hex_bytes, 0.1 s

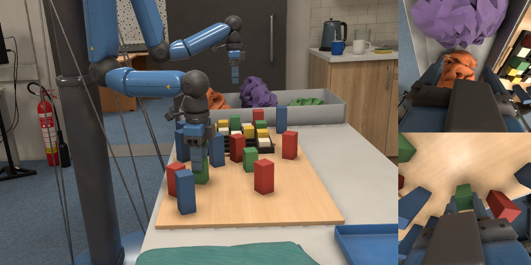R -22 410 959, 0 100 0, -33 0 -95, 37. L 136 295 1586, 0 100 0, -4 0 -100, 94. Base. Camera 480, -2 32 95, 100 6 0

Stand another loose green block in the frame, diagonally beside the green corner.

7FE7FF773800800800FFF800800800800800800000800800800
